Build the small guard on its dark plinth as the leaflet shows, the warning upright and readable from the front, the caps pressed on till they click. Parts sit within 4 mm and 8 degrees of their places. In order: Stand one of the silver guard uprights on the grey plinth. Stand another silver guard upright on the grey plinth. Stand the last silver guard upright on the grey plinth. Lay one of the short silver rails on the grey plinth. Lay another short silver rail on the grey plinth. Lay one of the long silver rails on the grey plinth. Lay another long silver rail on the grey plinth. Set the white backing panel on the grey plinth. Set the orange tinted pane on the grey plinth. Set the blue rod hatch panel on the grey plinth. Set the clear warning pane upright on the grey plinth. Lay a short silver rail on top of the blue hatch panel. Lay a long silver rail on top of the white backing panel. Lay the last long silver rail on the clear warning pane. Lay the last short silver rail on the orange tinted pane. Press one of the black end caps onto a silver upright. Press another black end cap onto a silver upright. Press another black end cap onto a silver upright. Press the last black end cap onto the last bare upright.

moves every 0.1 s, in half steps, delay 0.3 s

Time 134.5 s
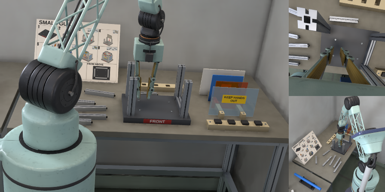C526 R514699666500600500600500508030e488509621

B500561500
B501558501
B501553501
B500547500
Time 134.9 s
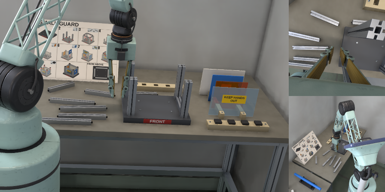C526 R486699664500600500600500508030e460509618

B500540500
B500534500
B500526500
B500517500
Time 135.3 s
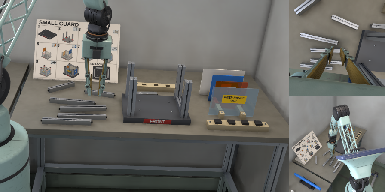C526 R462699662500600500600500508030e436509617

B500508500
hold
hold
hold
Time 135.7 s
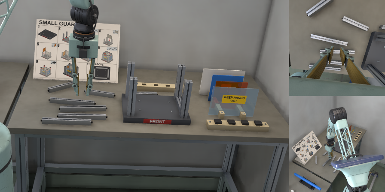C526 R450699661500600500600500509030e425509615

hold
R502498501
R511490505500506500500
R522476513500514500500
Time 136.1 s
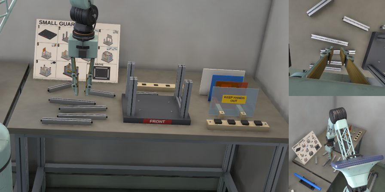C526 R450699661500600500600500509030e425509615

R540458523500524500500
R557442530500532500500
R568434535500536500500
R568432538500538500500
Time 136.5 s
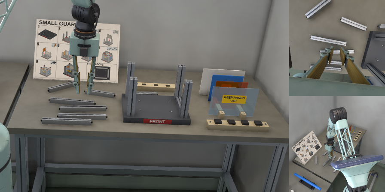C526 R453697662500600500600500504030e425508614

R567430540498540499500
R568430538498538499500
R568434538501538498500
R568440538501538498500
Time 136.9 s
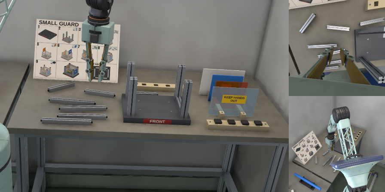C526 R466683670499600501597501477030e427505608

R568452538501538498500
R569468541500538497500
R570484539500538497500
R568494538501538498500
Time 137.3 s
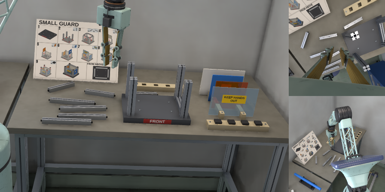C526 R480668678499600500587501450030e430505606

R568502538501540498500
R568504538501540498500
R569512541502538497500
R567524537502536497500
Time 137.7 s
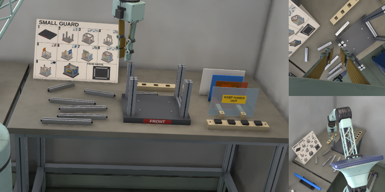C526 R495663687499600500569500428030e437511610

R559550534502532497500
R553578529502530497500
R546596525502526497500
R543602523502524497500
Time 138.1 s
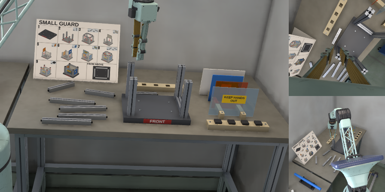C526 R510665695499600499545500411030e447521617

R540602523502522497500
R536596522502520497500
R524578514502514497500
R513558506503508495500
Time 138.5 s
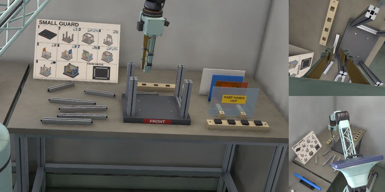C526 R520683701499600499526499403030e457535626

R505536503
R500522503
hold
hold
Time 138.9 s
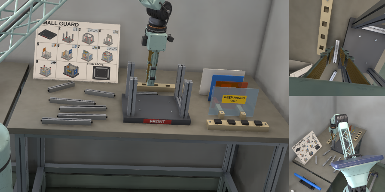C526 R526700704499600499515499401030e464548632

R500500500
hold
hold
hold
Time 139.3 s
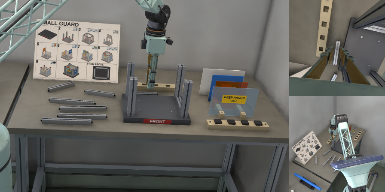C526 R526703704500600500515500401030e464548632

R501500498
R503500500
hold
hold
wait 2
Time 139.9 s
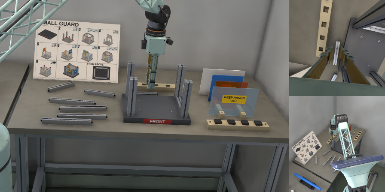C526 R526703704501600500515500401030e464548632

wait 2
R507510500
R513520502
R515530503
R510530502
R506528499
R503526500
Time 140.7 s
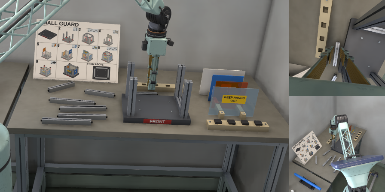C526 R528705704500600500515500401030e465550633

R500518500
R500510500
R500504500500500500500
hold
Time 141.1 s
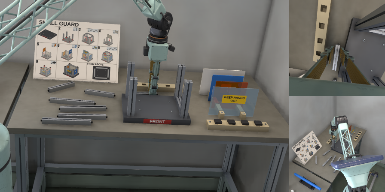C526 R529711705500600500515500401030e467555634

hold
R500498500500500500470
hold
hold
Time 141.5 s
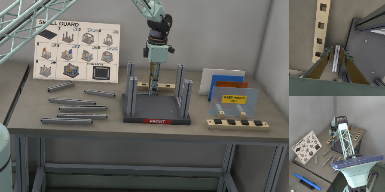C526 R529713705500600500515500401030e468556635

hold
hold
hold
hold
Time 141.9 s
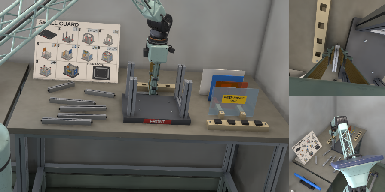C526 R529713705500600500515500401020e468556635

hold
R500482500
R500460500
R498426499
R498404499
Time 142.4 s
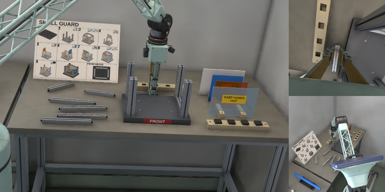C526 R529713705500600500515500401019e468556635

R497390498499498502500
R498388499
R501388498498498503500
R500388497499496502500
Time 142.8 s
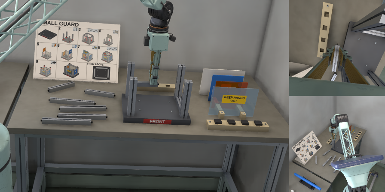C526 R529696705501600501515501401019e464547631

R495400494499490502500
R490414490497484500500
R484440484497474500500
R479464478497466500500
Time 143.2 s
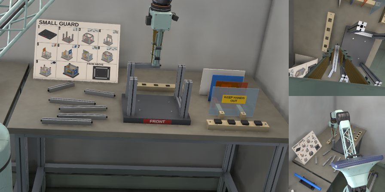C526 R529671704501600501518501402019e459536624

R478482475500462500500
R477492474499462502500
R475494473499462502500
R476496476500462500500
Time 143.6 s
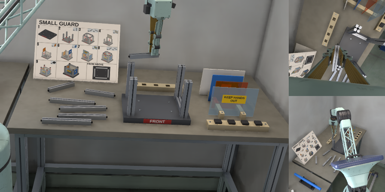C526 R525660700501600501538500408019e454527619

R476494476500462500500
R476494476500464500500
R477496474499464502500
R475496473499462502500
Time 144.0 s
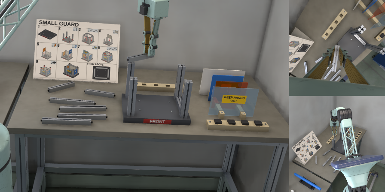C526 R520659694502600502564500423019e450521614

R477496474500462500500
R476496476500462500500
R477494474499462502500
R477496474499462502500
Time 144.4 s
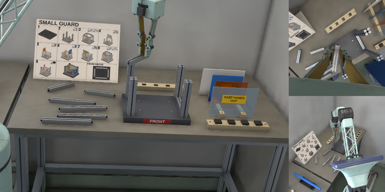C526 R514658689502600503583500444019e446516610

R477496474500462500500
R474496474500462500500
R476496476499464502500
R477498474499464502500
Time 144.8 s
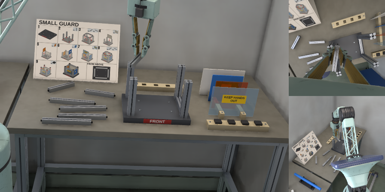C526 R509657683501600504596500471019e443511605

R479510478499468502500
R483518483499474502500
R491518491499484502500
R498514496
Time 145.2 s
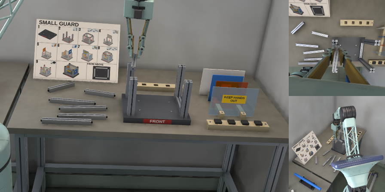C526 R504657678501600505600499498019e439506601

hold
hold
hold
hold
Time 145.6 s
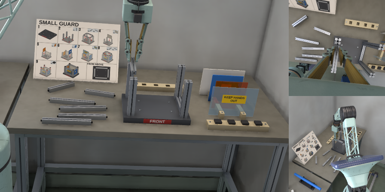C526 R503661676499600504600500508019e439507601

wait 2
R500506500
R500510500
R500510500
R500508500
R500506500501500498500
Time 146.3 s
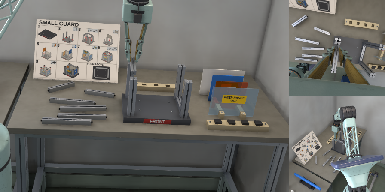C526 R503661676500600504600500508019e440507601

R501506498
R500502497
R500502497
R500504500496500499500
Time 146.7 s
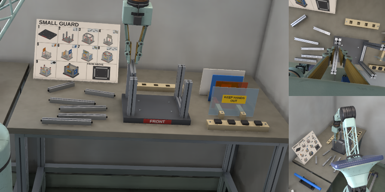C526 R503663676500600505600500508019e440507602

R502506501
R500510503493500500500
R499512502
R499516502496500499500
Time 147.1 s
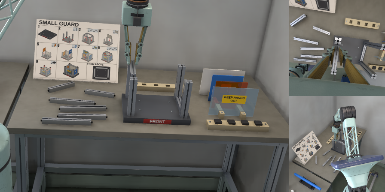C526 R503664675500600504600499508019e440507602

R500516500
R499514502
R500512500
R500508500
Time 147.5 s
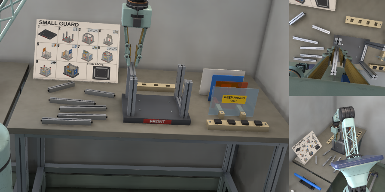C526 R502667676500600500600500508019e441510605

hold
hold
hold
R500516500
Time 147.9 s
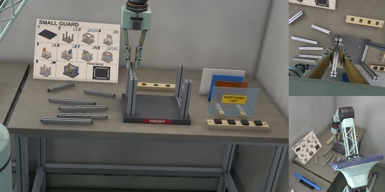C526 R502669676500600500600500508019e442511606

R500536500
R500562500
R500578500
R502588501
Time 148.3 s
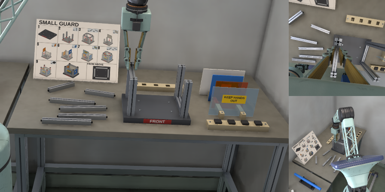C526 R502672676500600500600500508019e442511607

R500588500
R498584499
R500576500
R500558500
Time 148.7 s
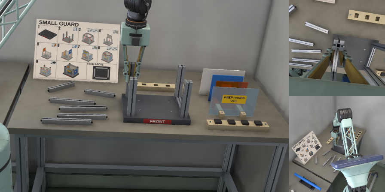C526 R503689676500600499600500508019e448519613

R500538500
R500522500
R500516500
hold
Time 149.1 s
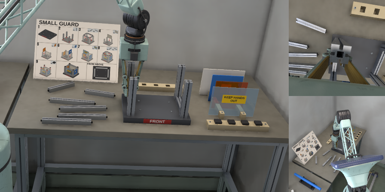C526 R503704676500600500600500508019e453527620

hold
hold
R498504499500500500511
hold
hold
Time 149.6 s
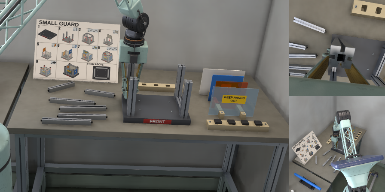C526 R503706676500600500600500508019e454529621

hold
hold
hold
hold
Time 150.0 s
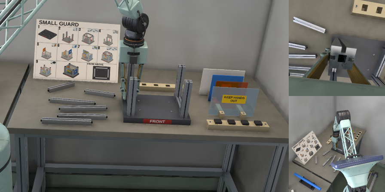C526 R502707676501600500600499508030e454529621

R500482500
R500462500
R500430500
R502406501
R500390500
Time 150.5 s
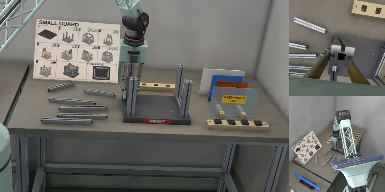C526 R502704676501600500600499508030e454528620

R500390500
R502394501
R500398500
R495418497499504502500
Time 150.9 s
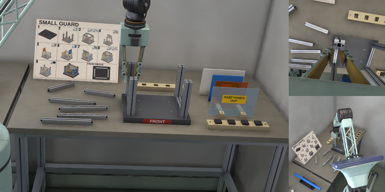C526 R502684676501600501600499508030e447518613

R489444492499510502500
R478478482499520502500
R467504474498530503500
R460518470499536502500
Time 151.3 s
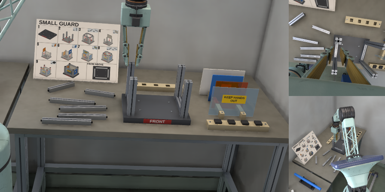C526 R502664675501600501600499506030e440509604

R460524467499538502500
R458526466499538502500
R458528466499536502500
R457528467499536502500
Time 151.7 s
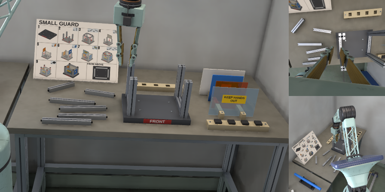C526 R494665670501600501598499483030e436505600

R457530467499538502500
R458530466499538502500
R458530466499538502500
R458532466499538502500
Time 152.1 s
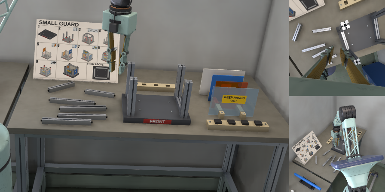C526 R485671662501600501590500456030e433502598

R458534466499536502500
R458534466499536502500
R458534466499538502500
R457536467499538502500
